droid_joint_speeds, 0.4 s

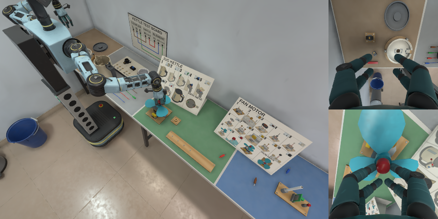R joints 93 112 -102 88 82 -72 -53, 280 -688 145, 11 -17 -98, 86 50 0, 25, tips 19 -20 131, 19 21 131, -19 10 128, -19 -9 128. L joints 98 111 -80 134 -79 99 -65, 293 399 272, 7 -5 -100, 2 -100 5, 46, tips 19 31 131, 19 -31 131, -19 -31 131, -19 31 131. Torso joints 690. Base. Camera -211 -1108 1020, 43 35 -83, 65 -76 2

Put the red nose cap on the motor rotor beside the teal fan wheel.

[0.00, 0.00, -0.01, 0.01, 0.00, 0.01, 0.01, 0.91, 0.000, -0.004, 0.002, 0.000, 0.004, 0.000, 0.000, 0.000, 0.000, 0.000, 0.000, 0.000, 0.00, 0.00, 0.00, 0.00, 0.00, 0.00, 0.00, 0.59, 0.000, 0.000, 0.000, 0.000, 0.000, 0.000, 0.000, 0.000, 0.000, 0.000, 0.000, 0.000, 0.000, 0.000, 0.000, 0.000]
